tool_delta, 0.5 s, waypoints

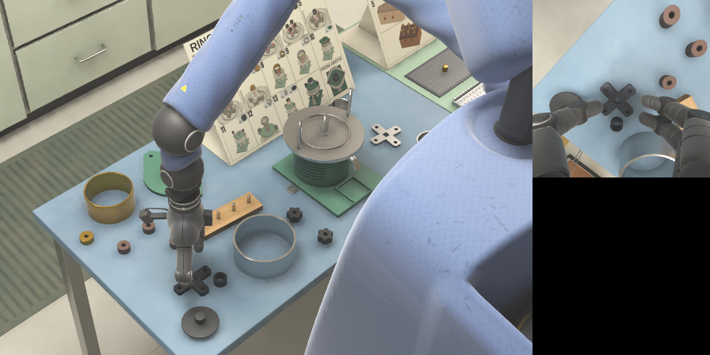R -134 1309 1048, 0 100 0, 3 0 100, 57, tips 0 -40 166, 15 39 167, -15 39 167. Base. Camera 1360, 1 71 70, 100 -1 0

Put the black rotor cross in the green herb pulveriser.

R494500509500500500499t500500500i500500501m500500501 B500500500
